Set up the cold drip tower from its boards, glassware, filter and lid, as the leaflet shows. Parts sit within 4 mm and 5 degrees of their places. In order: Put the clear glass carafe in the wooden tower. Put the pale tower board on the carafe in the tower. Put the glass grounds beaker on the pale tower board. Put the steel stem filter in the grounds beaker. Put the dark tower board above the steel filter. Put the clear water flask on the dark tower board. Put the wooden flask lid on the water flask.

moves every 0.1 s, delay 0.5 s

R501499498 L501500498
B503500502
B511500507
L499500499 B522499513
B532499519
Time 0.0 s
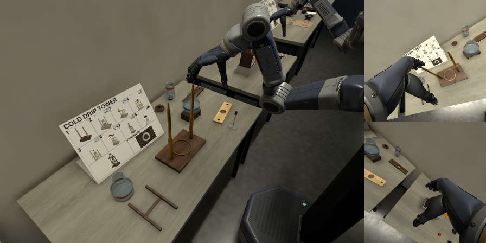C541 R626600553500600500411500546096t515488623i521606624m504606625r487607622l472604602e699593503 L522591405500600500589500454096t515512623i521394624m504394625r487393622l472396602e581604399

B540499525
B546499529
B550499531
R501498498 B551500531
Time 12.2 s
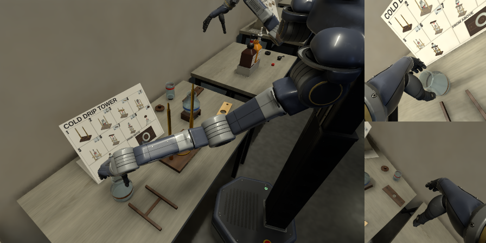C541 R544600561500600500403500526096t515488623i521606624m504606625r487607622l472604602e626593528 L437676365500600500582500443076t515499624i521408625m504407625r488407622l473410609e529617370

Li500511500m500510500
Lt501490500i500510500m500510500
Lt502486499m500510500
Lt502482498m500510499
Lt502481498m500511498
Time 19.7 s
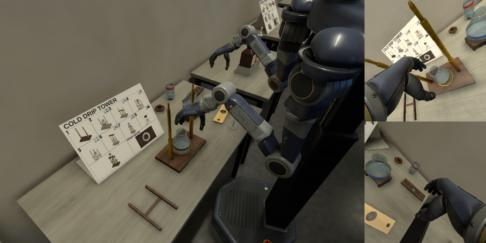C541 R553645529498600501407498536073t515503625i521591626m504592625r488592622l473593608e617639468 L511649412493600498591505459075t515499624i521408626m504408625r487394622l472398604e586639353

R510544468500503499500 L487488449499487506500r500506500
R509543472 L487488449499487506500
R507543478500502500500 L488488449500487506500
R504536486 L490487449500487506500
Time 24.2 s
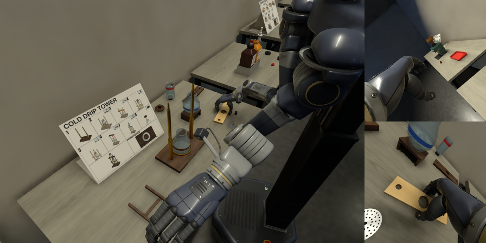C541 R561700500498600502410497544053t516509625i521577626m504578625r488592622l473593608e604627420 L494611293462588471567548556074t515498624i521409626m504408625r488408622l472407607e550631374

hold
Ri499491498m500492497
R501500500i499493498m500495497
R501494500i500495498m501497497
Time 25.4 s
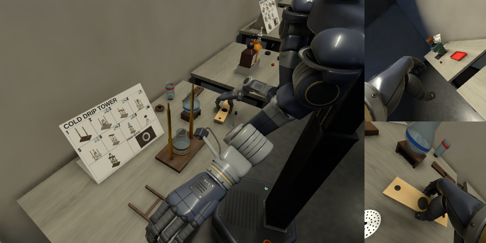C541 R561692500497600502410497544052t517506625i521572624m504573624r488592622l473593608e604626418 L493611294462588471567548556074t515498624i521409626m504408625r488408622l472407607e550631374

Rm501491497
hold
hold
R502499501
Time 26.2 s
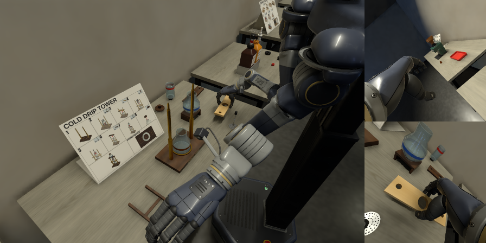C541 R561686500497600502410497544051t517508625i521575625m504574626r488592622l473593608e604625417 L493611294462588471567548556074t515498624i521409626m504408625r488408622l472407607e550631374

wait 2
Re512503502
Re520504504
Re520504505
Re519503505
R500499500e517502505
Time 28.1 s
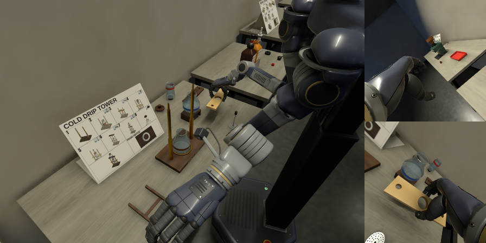C541 R544665493498600502411497546051t517508625i521575625m504574626r488592622l473593608e616629423 L493611293462588471567548556074t515498624i521409626m504408625r488408622l472407607e550631374

R491488494e504508576
R493489494499500500500e502500585
R491487494e491493575
R490486496499501501500e483490553
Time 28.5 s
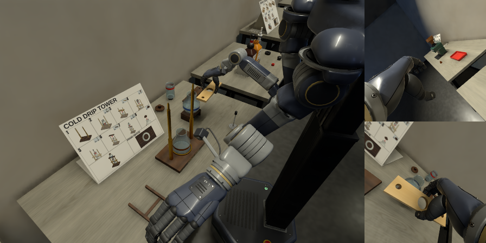C541 R531648487498600503412497548051t517508625i521575625m504574626r488592622l473593608e613637444 L493611293462588471567548556074t515498624i521409626m504408625r488408622l472407607e551631374

R488485495e477488540
R482476491500501500500
R475466488e443471546
R470460483500501500500e434465538
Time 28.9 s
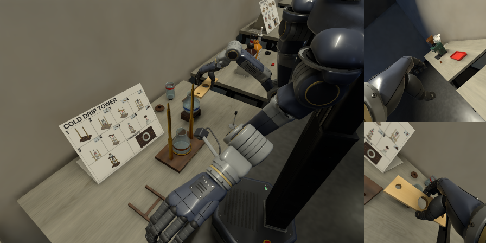C541 R527642485499600503412497548051t517508625i521575625m504574626r488592622l473593608e612638476 L494611294462588471567548556074t515498624i521409626m504408625r488408622l472407607e550631374

R469460479500502500500e433464521
R474463474
R479467469e448468498
R482470466e452450510
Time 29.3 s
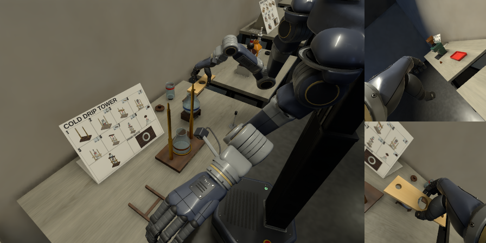C541 R519633482498600503413497550051t517508625i521575625m504574626r488592622l473593608e595630495 L494611294462588471567548556074t515498624i521409626m504408625r488408622l472407607e550631374

R484471463500501500500e453432518
R487472461500502500500e456427508
R491473456500502500500e460432492
R494478451e465441479
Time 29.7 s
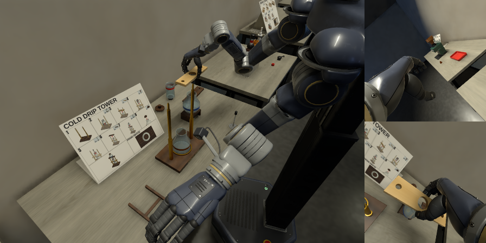C541 R507617472499600503414498551051t517508625i521575625m504574626r488592622l473593608e569615500 L493611294462588471567548556074t515498624i521409626m504408625r488408622l472407607e550631374

R495488447499501500500e471452471
R496498447499501500500e476460465 Le498498503
R497506452500502500500e481466465
R497511462e487474471
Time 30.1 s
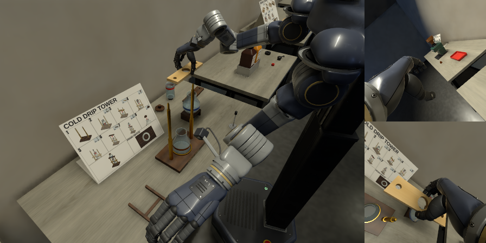C541 R500605455499600503415497553051t517508625i521575625m504574626r488592622l473593608e550585502 L493611294462588471567548556074t515498624i521409626m504408625r488408622l472407607e550631374

R499515480e495482486
R501516495e500489499
R502510502e501494502
R501504503e501497503
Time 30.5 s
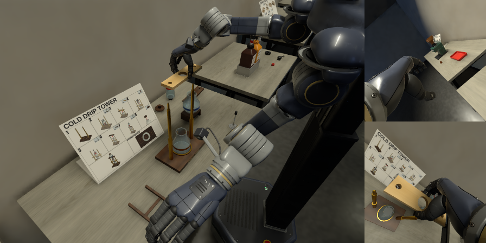C541 R498602432499600504416498555051t517508625i521575625m504574626r488592622l473593608e539567488 L493611293462588471567548556074t515498624i521409626m504408625r488408622l472407607e550631375

Re500498500
hold
hold
hold
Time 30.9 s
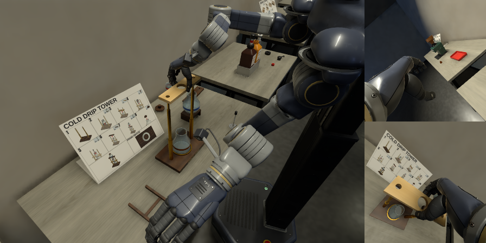C541 R497608424500600504417497555051t518508625i521575625m504574626r488592622l473593608e537561484 L493612293462588471567548556074t515498624i521409626m504408625r488408622l472407607e549631375

hold
hold
hold
hold
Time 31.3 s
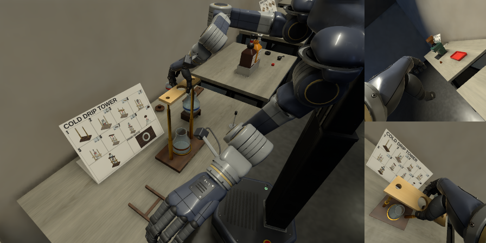C541 R497609425499600504417498555051t518508625i521575625m504574626r488592622l473593608e537561484 L494611293462588471567548556074t515498624i521409626m504408625r488408622l472407607e551630375

R502498501
hold
R502499501
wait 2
R501502501500500499500
R501506501
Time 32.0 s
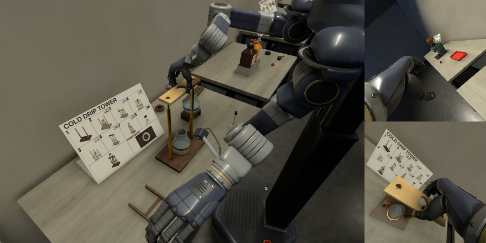C541 R497608425499600503417498555051t518508625i521575625m504574626r488592622l473593608e537560484 L493611293462588471567548556074t515498624i521409626m504408625r488408622l472407607e551630375

R501511501
R502514501
R502514502
R502512501e499505500
R501509500e500502500
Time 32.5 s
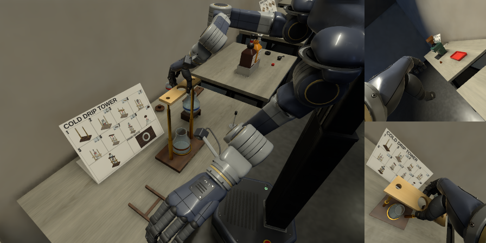C541 R497610425500600504417498555051t518508625i521575625m504574626r488592622l473593608e537561484 L493611293462588471567548556074t515498624i521409626m504408625r488408622l472407607e551630375

R501505500
hold
hold
hold
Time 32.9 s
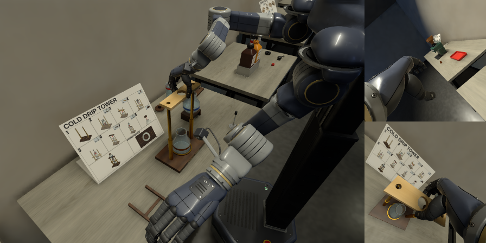C541 R497616425501600504417498555051t518508625i521575625m504574626r488592622l473593608e537565485 L493611294462588471567548556074t515498624i521409626m504408625r488408622l472407607e550631375

R501502501
R501504501
R501505501
R501505500
R502505500
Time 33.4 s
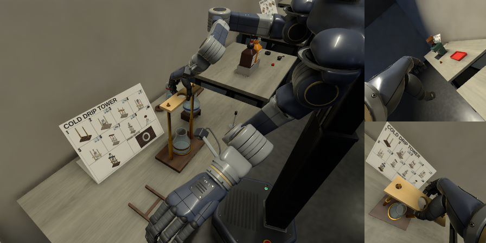C541 R497618425500600503417498555051t518508625i521575625m504574626r488592622l473593608e537565484 L493611293462588471567548556074t515498624i521409626m504408625r488408622l472407607e550631375

R502505500
hold
hold
R501499501
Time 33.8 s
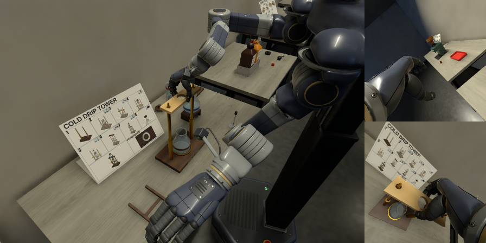C541 R497620425500600504417498555051t518508625i521575625m504574626r488592622l473593608e537566484 L493611294462588471567548556074t515498624i521409626m504408625r488408622l472407607e550631375

hold
R501500501
R501505501
R501511501
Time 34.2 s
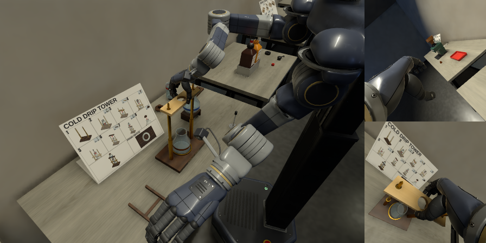C541 R497622425500600503417498555051t518508625i521575625m504574626r488592622l473593608e537567484 L493611293462588471567548556074t515498624i521409626m504408625r488408622l472407607e550631375

R501519501
R501527501e501511500
R502534501e501514498
R502538500e501518496
R502540500e502521496
R501539501e502519495
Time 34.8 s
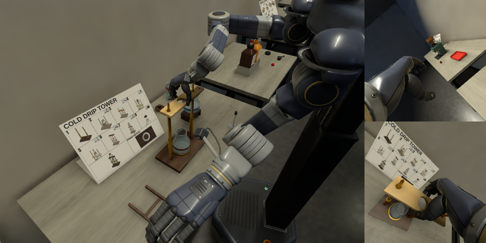C541 R496627425500600504417498555051t518508625i521575625m504574626r488592622l473593608e538570484 L493611293462588471567548556074t515498624i521409626m504408625r488408622l472407607e550631375

R501536501
R502531500
R502523500
R501516501
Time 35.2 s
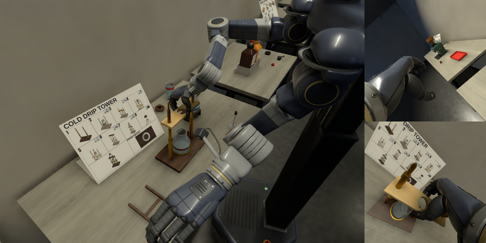C541 R497643425501600504417498555051t518508625i521574625m504574626r488592622l473593608e538577483 L493611294462588471567548556074t515498624i521409626m504408625r488408622l472407607e550631375

R501511501
R501508501
hold
hold
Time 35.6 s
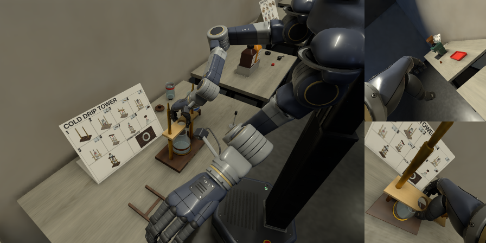C541 R497657425500600504417498555051t518508625i521574625m504574626r488592622l473593608e539585481 L493611293462588471567548556074t515498624i521409626m504408625r488408622l472407607e550631375

Rt500508500i500499500m500500499
Rt500503500i500499500m500499500
R501499500t500499500i500501500m500501500r500501500l500501500
R501497501t500497500i500502500m500501500r500503500l500502499
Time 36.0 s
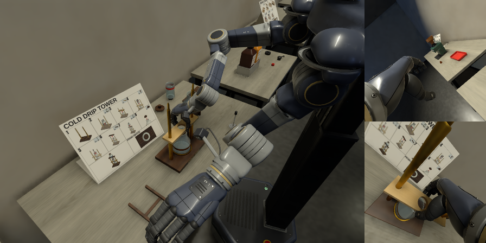C541 R496661425500600504417498555051t518508625i521574625m504574626r488592622l473593608e540587481 L493611293462588471567548556074t515498624i521409626m504408625r488408622l472407607e550631375

R501490501t500496500i500503500m500503500r500504500l500503499e498492502
R500481502t500496500i500504500m500504500r500505500l500505498e497488503
R493472507t499488500i500517500m500518500r500511500l499510495e498484508
R484465515t498491500r500508500l499507497e500481514
R475466524t498497499r500503500l499503499e502480518
R469473532t499504499r500496500l500499501e504483520
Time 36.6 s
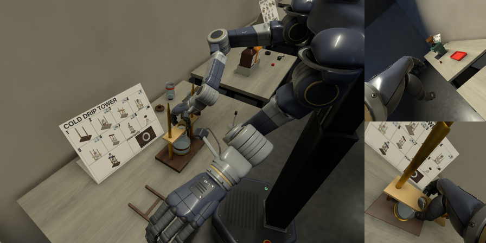C541 R497659425500600503417498555056t518505625i521577625m504576625r487594622l473593608e539586481 L493611294462588471567548556074t515498624i521409626m504408625r488408622l472407607e550631375

R472482541499501500500r500494500l500496502e508486525
R478489548r500493500l500496502
R487497552
R494504554t499500500l500498501e521500534
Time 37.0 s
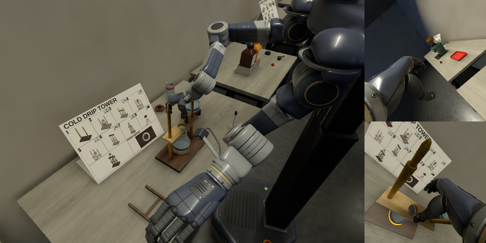C541 R490646431500600503417498555083t516495625i521593625m504593626r487603622l472601604e539578486 L493611293462588471567548556074t515498624i521409626m504408625r488408622l472407607e550631375

R498508555e523501533
R499509555e523500530
R499509554499501500500e524502527
R499509554e524503524
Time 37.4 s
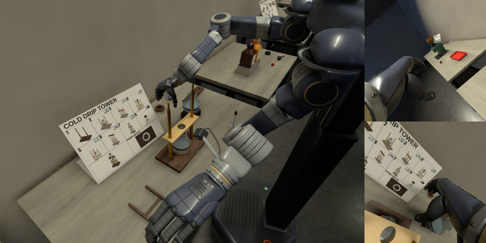C541 R479641451501600503417499556080t516499624i521594625m504594625r488596622l472597606e545574499 L493611294462588471567548556074t515498624i521409626m504408625r488408622l472407607e550631375

R500511554e523503521
R500512554e522504518
R500512554499500501500e522506516
R501512553e519505513
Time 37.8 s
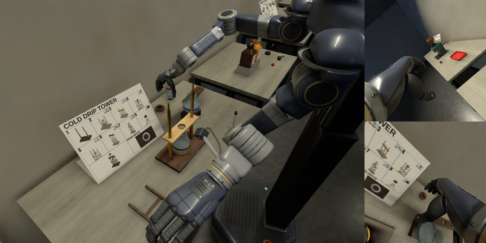C541 R478645475501600502417500556080t515499624i521594625m504594625r488595622l472596607e555574512 L493611294462588471567548556074t515498624i521409626m504408625r488408622l472407607e550631375

R502513553e516506510
R502514553e513509507
R502515553500501500500e512509505
R502515551e507509502
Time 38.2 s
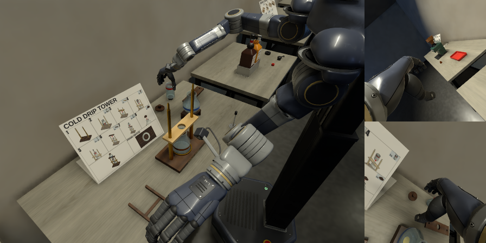C541 R477650498501600501417500557080t515499624i521594625m504594625r488595622l472596607e565576521 L493611294462588471567548556074t515498624i521409626m504408625r488408622l472407607e550631375

R502518546500501501500e503513499
R502522538e500515496
R502523523e497515494
R501519509e495511494
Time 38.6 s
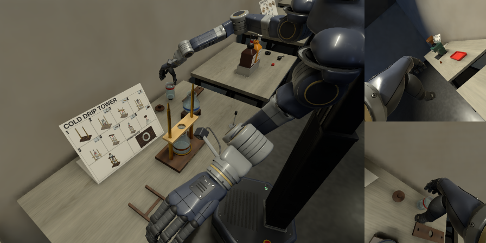C541 R477657522501600500418501557080t515499624i521594625m504594625r488595622l472596607e572579525 L494611294462588471567548556074t515498624i521409626m504408625r488408622l472407607e550631375

R501510501e496507496
R501502499
hold
R501499499
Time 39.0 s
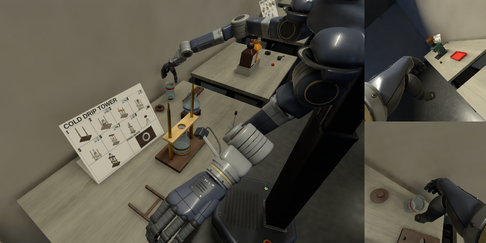C541 R478666538500600500418500557080t515499624i521594625m504594625r487595622l472596607e573584524 L494611294462588471567548556074t515498624i521409626m504408625r488408622l472407607e550631375

R501500499
R501504499
R500508499
R500512499
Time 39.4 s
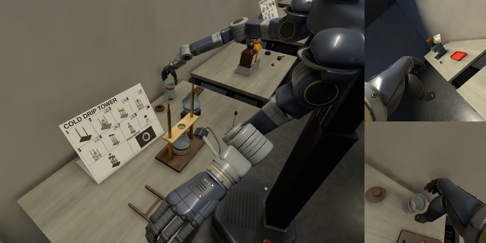C541 R478669539500600500418500557080t515499624i521594625m504594625r487595622l472596607e572586523 L493611294462588471567548556074t515498624i521409626m504408625r488408622l472407607e550631375

R500514498
R500513498
R501510499
R501505499
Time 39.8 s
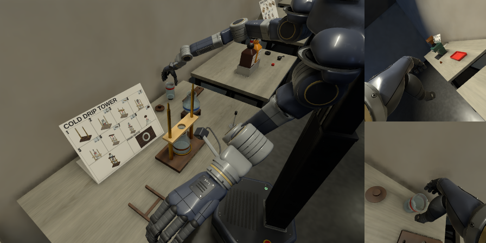C541 R478671539500600500418500558080t515499624i521594625m504594625r487595622l472596607e572587522 L494611294462588471567548556074t515498624i521409626m504408625r488408622l472407607e550631375

hold
hold
hold
hold
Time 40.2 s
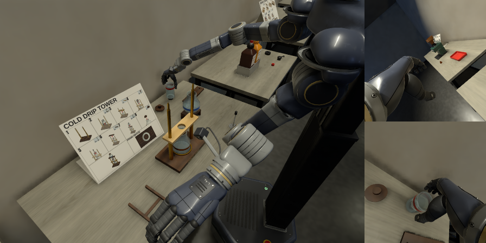C541 R477677538500600500418500557080t515499624i521594625m504594625r487595622l472596607e570591520 L493611294462588471567548556074t515498624i521409626m504408625r488408622l472407607e550631375

hold
R500498498
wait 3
Rt502516501i500487501m500488500
Rt503520500i500486501
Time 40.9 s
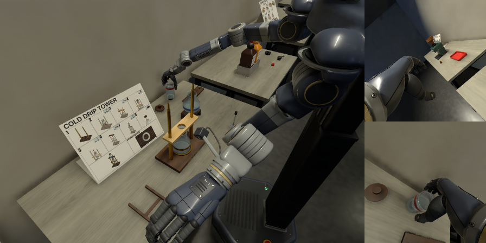C541 R477677538500600500418500558080t515499624i521594625m504594625r487595622l472596607e570591520 L493611294462588471567548556074t515498624i521409626m504408625r488408622l472407607e550631375

Ri500486500m500488500
Ri500490499m500490499
Rt501509500i500489499m500490500
Rt501512499i500487498m500490499
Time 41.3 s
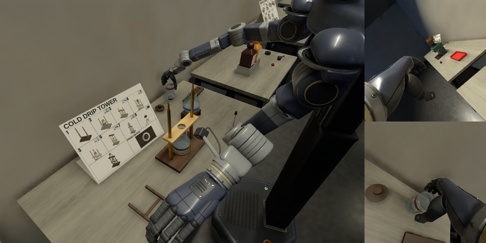C541 R477677538500600500418500558075t515502625i521592626m504592626r487595622l472596607e570591519 L493611294462588471567548556074t515498624i521409626m504408625r488408622l472407607e550631375

Ri500487498m500490499
Ri500487498m500489498
Ri500487497m500490498
Ri500487498m500492499
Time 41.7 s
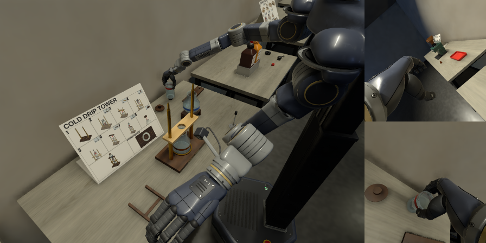C541 R477677538500600500418500558051t518513625i521579626m504580626r487595622l472596607e570591519 L493611294462588471567548556074t515498624i521409626m504408625r488408622l472407607e550631375

hold
hold
R502493499
R502485499
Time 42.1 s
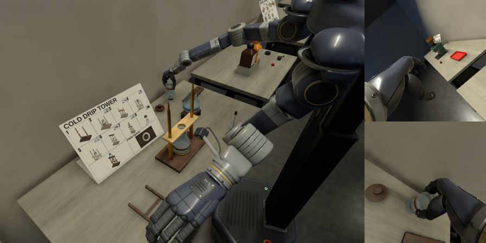C541 R477677538500600500418500558049t518511625i521575625m503576626r487595622l472596607e570591519 L493611294462588471567548556074t515498624i521409626m504408625r488408622l472407607e550631375

R501474500e503485508
R501468499e503481509
R501472499e503485507
R501481499e501491504
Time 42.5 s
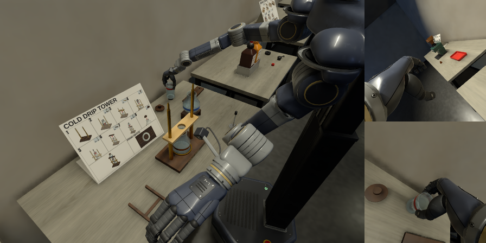C541 R477677538500600500418500558049t518510625i522574626m503576626r487595622l472596607e570591520 L493611294462588471567548556074t515498624i521409626m504408625r488408622l472407607e550631375

R501490500
hold
R501498499
hold
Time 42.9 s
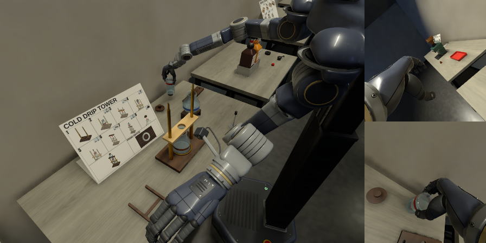C541 R477665538500600500418500558049t518510625i522574626m503575626r487595622l472596607e572584524 L494611294462588471567548556074t515498624i521409626m504408625r488408622l472407607e550631375

R501498498
R502496492
R503493483
R504489471
R505485460500499499500e498490501 L501500499
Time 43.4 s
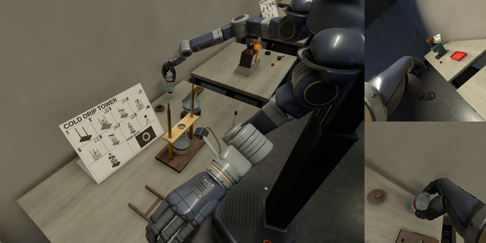C541 R477663538500600500418500558049t518510625i522574626m503575626r487595622l472596607e573583524 L493611294462588471567548556074t515498624i521409626m504408625r488408622l472407607e549631375

R506483453e495488500
R507482450e492490498
R507482449500500499500e490492496
R506482450501500499500e486492493
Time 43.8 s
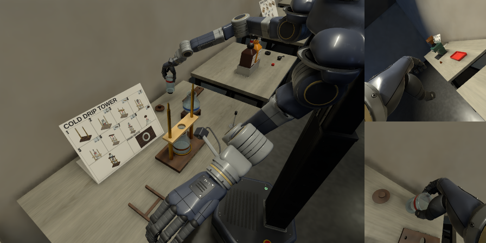C541 R478661531500600500418500557049t518510625i522574626m503575626r487595622l472596607e574581525 L493611294462588471567548556074t515498624i521409626m504408625r488408622l472407607e549631375

R506483449e482493490
R506482449e482495489
R507482450500500499500e480494487
R507482450e477492484
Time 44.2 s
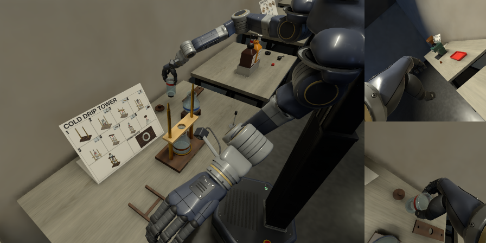C541 R481653510501600501418500557049t518510625i522574626m503575626r487595622l472596607e571577525 L493611294462588471567548556074t515498624i521409626m504408625r488408622l472407607e550631375

R507482450
R507482450500500499500
R506482450e475494476
R506482450501500499500e473493471
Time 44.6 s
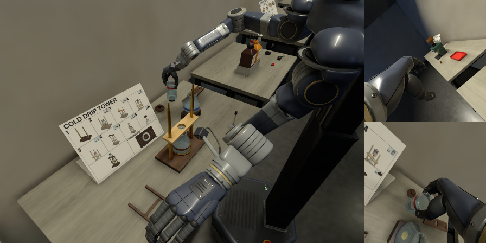C541 R483646488501600502418500557049t518510625i522574626m503575626r487595622l472596607e564574521 L493611294462588471567548556074t515498624i521409626m504408625r488408622l472407607e550631375

R507482450e475495470
R508483450e477497469
R510486450500499499500e478497466
R513491451e480498465
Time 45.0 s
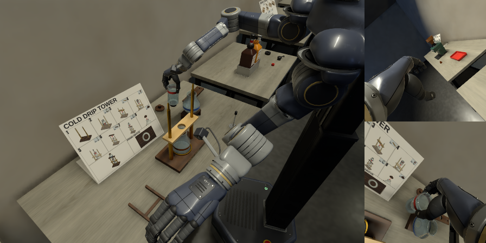C541 R486638466502600502418501557049t518510625i522574626m503575626r487595622l472596607e554571512 L493611294462588471567548556074t515498624i521409626m504408625r488408622l472407607e550631375

R516496454e483502465
R518500460e487504469
R515501471501500499500e491504476
R511501482e494502483
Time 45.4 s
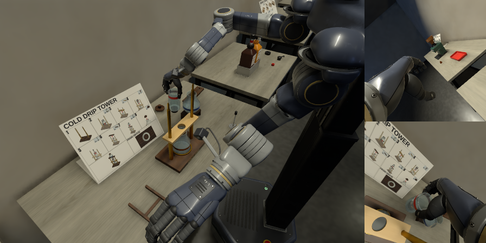C541 R489632444503600503418501557049t518510625i522574626m503575626r487595622l472596607e544569498 L493611294462588471567548556074t515498624i521409626m504408625r488408622l472407607e550631375

R506501490
R503500495
hold
R502499500
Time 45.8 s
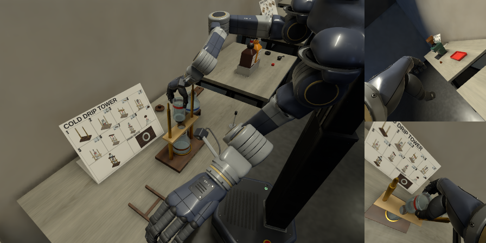C541 R495631427504600504418501557049t518510625i522574626m503575626r487595622l472596607e538570485 L493611293462588471567548556074t515498624i521409626m504408625r488408622l472407607e550631375

hold
hold
hold
hold
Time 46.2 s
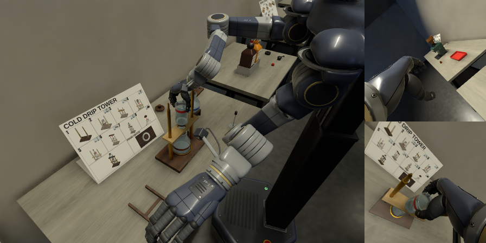C541 R497632424504600504418501557049t518510625i522574626m503575626r487595622l472596607e537571482 L493611294462588471567548556074t515498624i521409626m504408625r488408622l472407607e549631375

hold
R502499502
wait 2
R501499501
hold
R501500501
R500503501
